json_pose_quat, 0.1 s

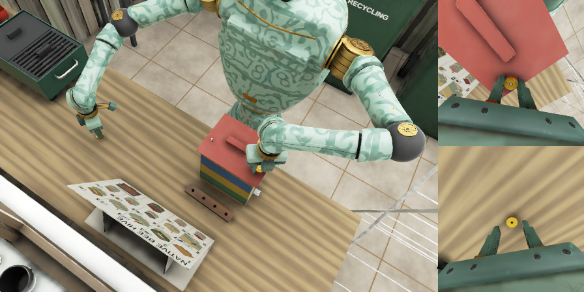R 529 -438 55, 0 0 -100, 49 87 0, 46. L 407 176 257, 0 -1 -100, -61 79 -1, 28. Base. Camera 853 245 1175, -42 -21 -88, -55 84 7
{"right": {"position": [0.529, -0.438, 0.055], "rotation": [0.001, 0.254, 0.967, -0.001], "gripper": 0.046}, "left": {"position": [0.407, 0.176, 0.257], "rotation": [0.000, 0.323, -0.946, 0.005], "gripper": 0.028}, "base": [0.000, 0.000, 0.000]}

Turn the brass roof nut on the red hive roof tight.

{"left": {"position": [0.406, 0.176, 0.257], "rotation": [0.001, 0.165, -0.986, 0.004], "gripper": 0.017}}
